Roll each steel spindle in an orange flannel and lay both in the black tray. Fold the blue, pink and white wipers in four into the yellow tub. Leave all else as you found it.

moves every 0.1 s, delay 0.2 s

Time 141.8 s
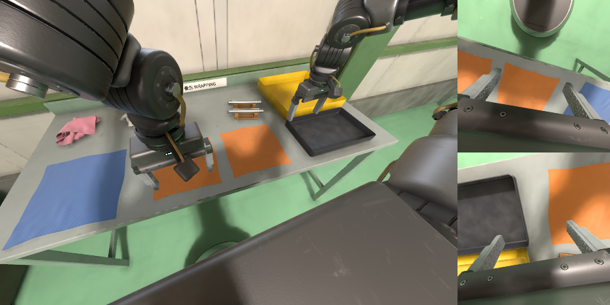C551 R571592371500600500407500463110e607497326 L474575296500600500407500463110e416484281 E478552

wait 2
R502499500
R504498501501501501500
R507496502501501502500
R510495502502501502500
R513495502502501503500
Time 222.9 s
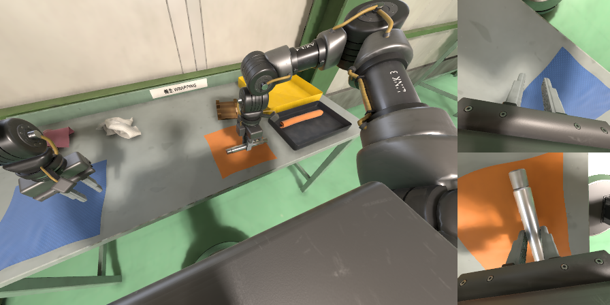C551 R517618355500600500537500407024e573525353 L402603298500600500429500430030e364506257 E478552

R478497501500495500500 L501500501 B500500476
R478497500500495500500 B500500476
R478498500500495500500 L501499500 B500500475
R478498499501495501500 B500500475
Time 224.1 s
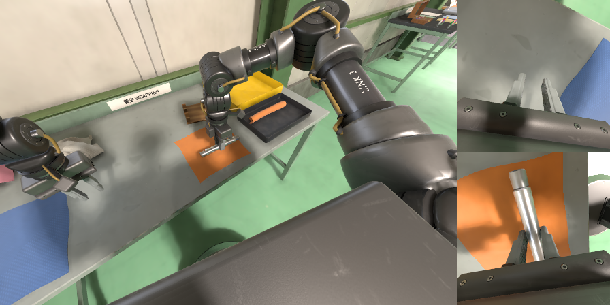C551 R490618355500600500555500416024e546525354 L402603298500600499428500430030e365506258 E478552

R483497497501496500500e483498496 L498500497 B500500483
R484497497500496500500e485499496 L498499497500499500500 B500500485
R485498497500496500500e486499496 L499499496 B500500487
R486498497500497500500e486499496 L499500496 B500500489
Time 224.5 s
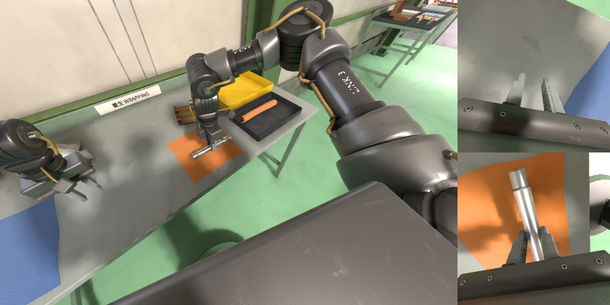C551 R482618354500600500560500420024e538524352 L402603298500600500429500430030e364506257 E478552

R488497497500498500500e489499497 L498500496500499500500 B500500491
R489497497500498500500e490499497 L497500496 B500500493
R491498497500498500500e492499497 L498500496500499500500 B500500495
R493498497500498500500e495499498 L498499496 B500500497
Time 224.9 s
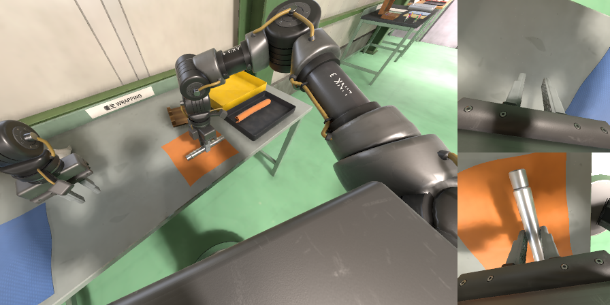C551 R476618353500600500563500423024e532525351 L401603296500600500430500429030e363506256 E478552

R496497498e495499498 L498499496500499500500
R496497499e495499498 L498499496
R497498499500499500500e498499499 L498500497500499500500
R498498499e498499499 L499500498
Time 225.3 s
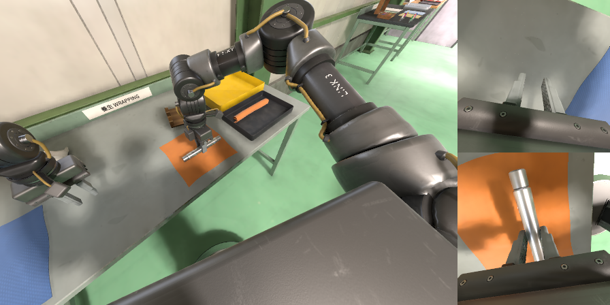C551 R473618352500600500565500424024e529525350 L400603295500600500431500428030e362507254 E478552

Re498499499
hold
hold
L501500500500496500500
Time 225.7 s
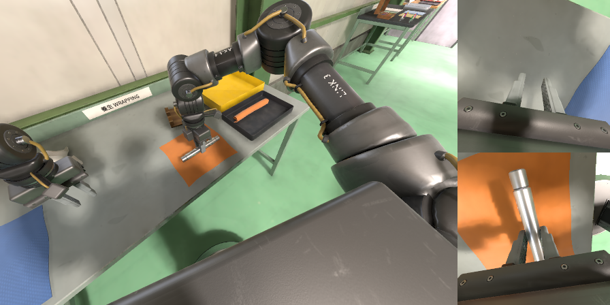C551 R472618352500600500566499425024e528525349 L399603294500600500431500427030e362507254 E478552

L503500500500491500500
L504500501500486500500
L505500501500484500500
L506501502500482500500
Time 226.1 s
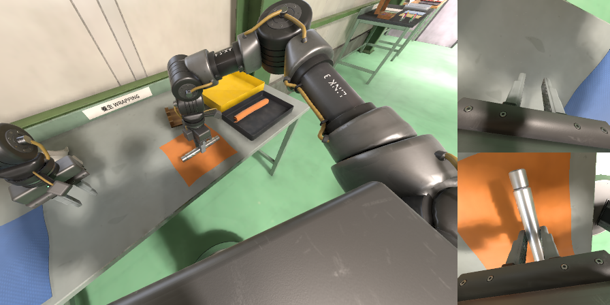C551 R472618352500600500566499425024e529525350 L400603295500600500438500422030e362507254 E478552

L506501502500482500500
L506500502500481500500
L505500501500482500500
L505500501500482500500e504497504
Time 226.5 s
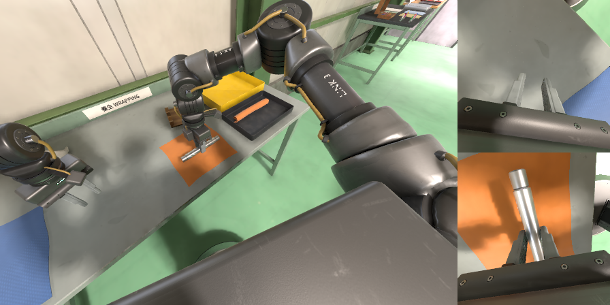C551 R472618352500600500566499425024e528525350 L402603295500600499460499408030e363507256 E478552

L506501501500482500500
L506500502501482500500
L506500502501481500500
L505500501500481500500
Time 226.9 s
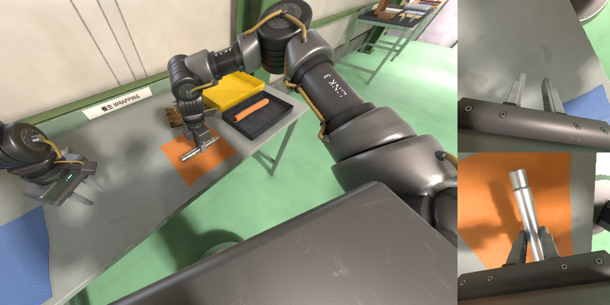C551 R472618352500600500566499425024e528525350 L405604296500600499485499401030e364506258 E478552

L505501501500482500500
L505501502500482500500
L506500502500482500500
L506500501500482500500e505497505
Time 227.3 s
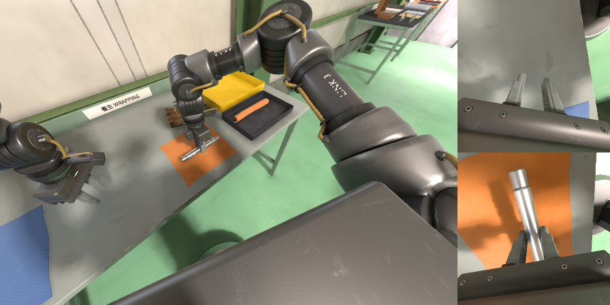C551 R472618352500600500566499425024e528525350 L407604297500600500513500401030e365507260 E478552

L506500501500482500500
L505500501500482500500
L506501502500482500500
R500499499 L505501502500482500500
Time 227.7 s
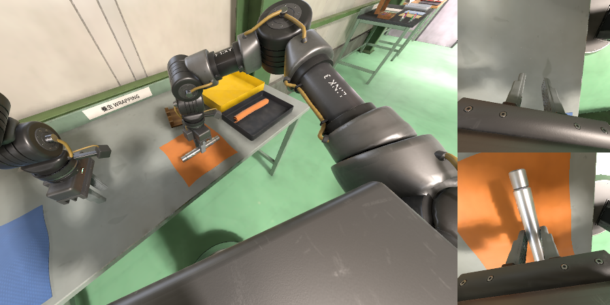C551 R472618352500600500566499425024e528525350 L409604298500600500539500408030e367506262 E478552

L505500502500482500500
R501500499 L506500501500481500500
R501501499 L506500501500481500500
R501501499 L506501502500482500500
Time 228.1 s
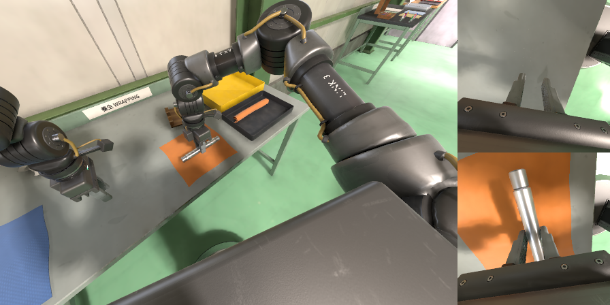C551 R472618351500600500566499425024e528525350 L411605299500600500562499421030e368507264 E478552

R501501500 L505501502501482500500e505498504
R501501500 L505501502501482500500
R501501499 L505500501500482500500
R501501499 L506500501500482500500
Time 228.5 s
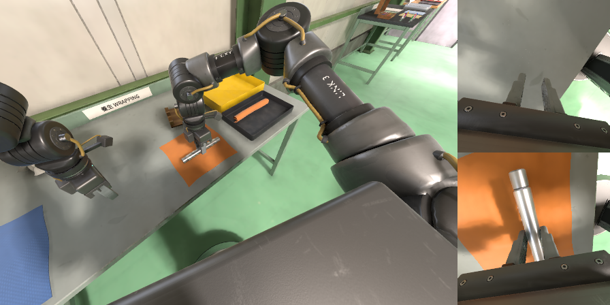C551 R472620351500600499566499425024e529526350 L413605300500600500581500441030e370507266 E478552

R501501499 L506500502500482500500
R501501499 L506500502500482500500
R501501499 L505500501500481500500
R501501499 L505500501500481500500
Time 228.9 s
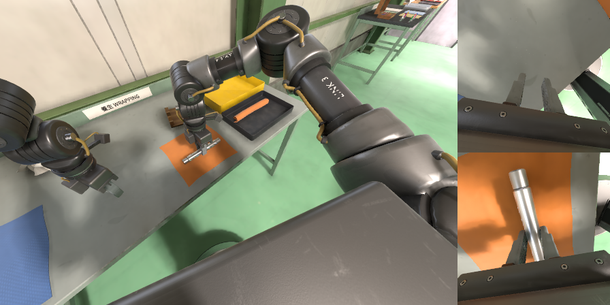C551 R472621351500600500566499425024e529527350 L416605301500600500593500464030e371507268 E478552

R500501499 L505501502500482500500
R500501499 L506501502500482500500e506498505
R501501500 L506500502500482500500
R501501499 L506500501500482500500
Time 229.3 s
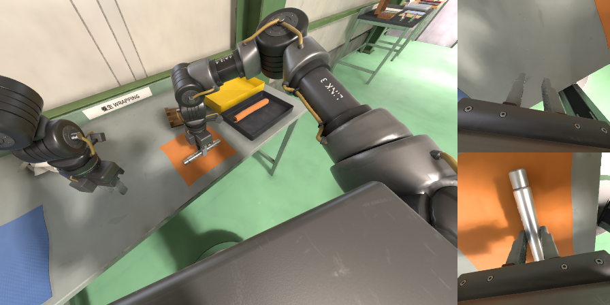C551 R473623351500600500566499425024e529528351 L418606302500600500600500490030e372508270 E478552

R501501499 L505500501500481500500
R500501499 L505501501500481500500
R501500499 L505501502500482500500
R501500499 L505500502500484500500
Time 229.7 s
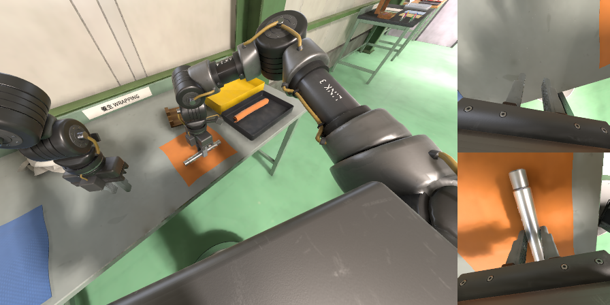C551 R473624351500600500566499425024e529529351 L420606302500600500598500518030e374507272 E478552

R501500499 L505500501500485500500
R500500500 L504500500500488500500
R500499500 L502500500500492500500
L501500500500496500500
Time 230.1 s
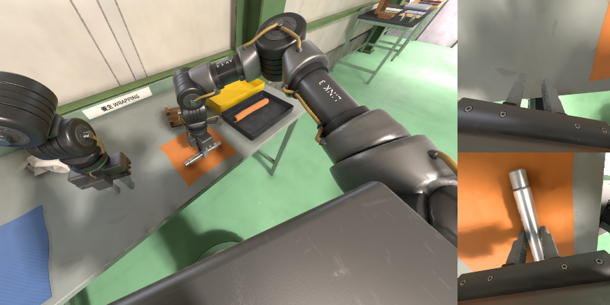C551 R473625351500600500566499425024e529530351 L422606303500600500592500540030e375508274 E478552

hold
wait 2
R500498499
hold
R501498498 L501499499
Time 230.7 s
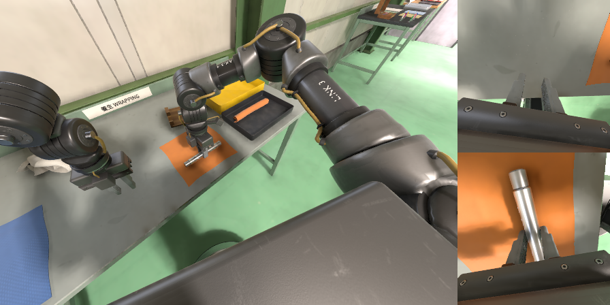C551 R473625351500600500566499425024e529530351 L422606303500600500589500545030e376508275 E478552

hold
hold
hold
hold
R500498500
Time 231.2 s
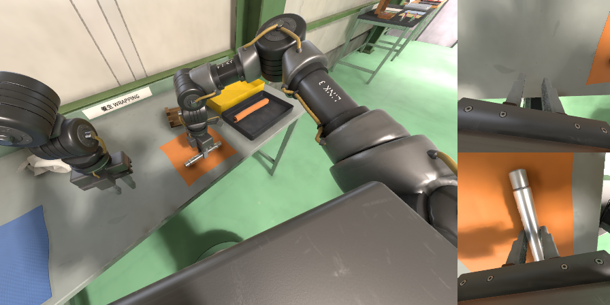C551 R473625351500600500566499425024e529530351 L423606303500600500589500545030e376508275 E478552

R500499500
R500500500501499500500
R500500500
R500500499
R500501499
R500501500
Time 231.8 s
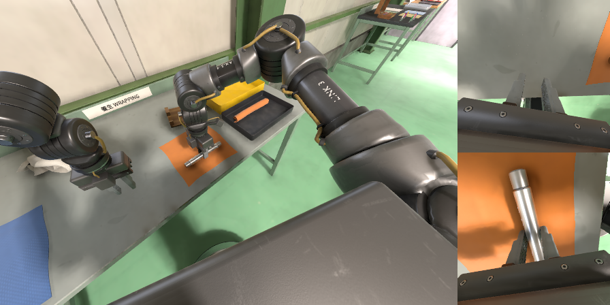C551 R473626351500600500567500426024e529531351 L423606303500600500589500545030e376508275 E478552

R500498500
R500498499500500500500
R500498500
hold
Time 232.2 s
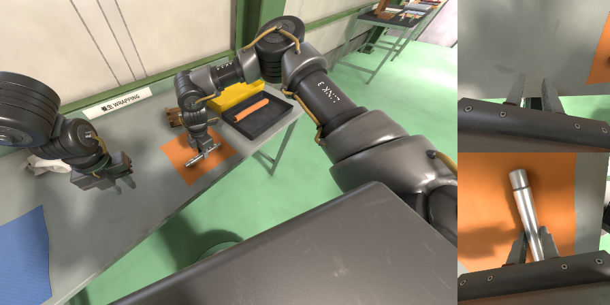C551 R473627351500600500567500425024e529531351 L423606303500600500589500545030e376508275 E478552

hold
hold
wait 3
R500501499500500500510
R500501499500500500504
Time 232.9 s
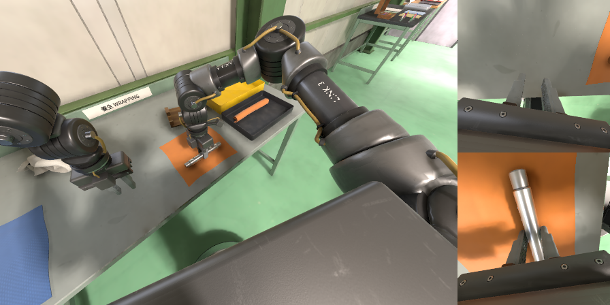C551 R473627351500600500567500426024e529531351 L423606303500600500589500545030e376508275 E478552

R501500500500500500510
hold
hold
hold
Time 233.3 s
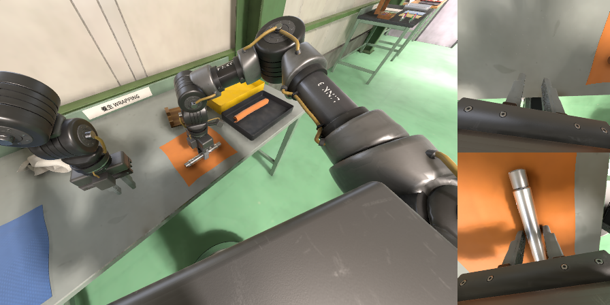C551 R473627351500600500567500425029e529531351 L423606303500600500589500545030e376508275 E478552

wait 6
R500497501 L503500502500496500500
R501494501 L507501504500491500500
R501491502 L511502506500487500500
R502490502 L513503508500484500500
